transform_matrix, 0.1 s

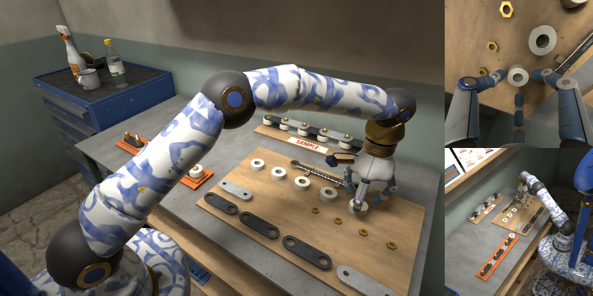R 570 -311 52, 1 -1 -100, 100 0 1, 51, tips 0 -34 147, 29 17 147, -29 17 147. Base. Camera 29 -342 542, 61 54 -58, 63 -78 -7
matrix: 0.000 1.000 0.005 0.570 1.000 0.000 -0.009 -0.311 -0.009 0.005 -1.000 0.052; gripper: 0.051; thumb: 0.000 -0.034 0.147; index: 0.029 0.017 0.147; middle: -0.029 0.017 0.147
base: 0.000 0.000 0.000

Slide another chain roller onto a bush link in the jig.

matrix: 0.000 1.000 0.005 0.570 1.000 0.000 -0.009 -0.311 -0.009 0.005 -1.000 0.048
